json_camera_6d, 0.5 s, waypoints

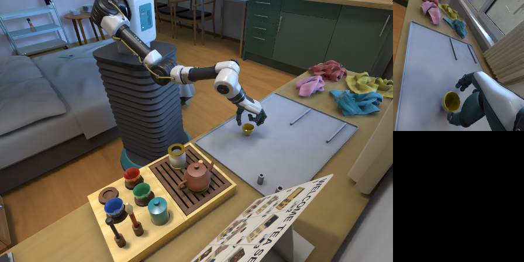R 216 -36 917, 5 77 64, 100 -6 0, 59, tips 15 10 124, 24 84 125, 6 84 125, -10 40 66, -22 40 59. Base. Camera 631, -4 -77 -63
{"arm": {"position": [0.216, -0.036, 0.917], "rotation": [-0.042, -0.636, 0.771, 0.998, -0.062, 0.004], "gripper": 0.059, "thumb": [0.015, 0.010, 0.124], "index": [0.024, 0.084, 0.125], "middle": [0.006, 0.084, 0.125], "ring": [-0.010, 0.040, 0.066], "little": [-0.022, 0.040, 0.059]}, "base": [0.000, 0.000, 0.000]}

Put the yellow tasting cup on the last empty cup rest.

{"arm": {"position": [0.217, -0.013, 0.934], "rotation": [-0.042, -0.630, 0.775, 0.998, -0.060, 0.005], "gripper": 0.060, "thumb": [0.015, 0.009, 0.124], "index": [0.024, 0.084, 0.125], "middle": [0.006, 0.084, 0.125], "ring": [-0.010, 0.040, 0.066], "little": [-0.022, 0.040, 0.059]}, "base": [0.000, 0.000, 0.000]}
